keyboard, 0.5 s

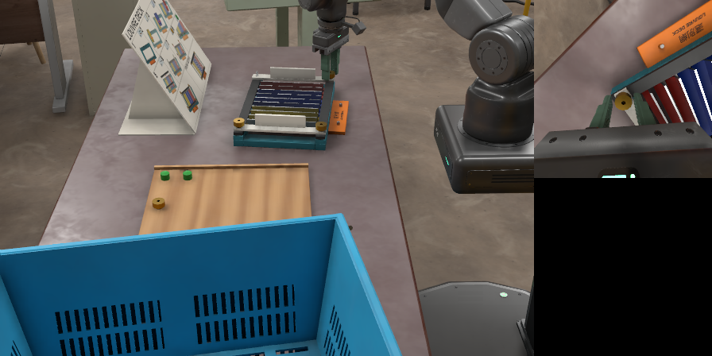R 147 891 1965, 0 100 0, -56 0 -83, 34. Base. Camera 951, -1 53 85, 100 2 0

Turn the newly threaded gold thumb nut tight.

> f1 q23 x1
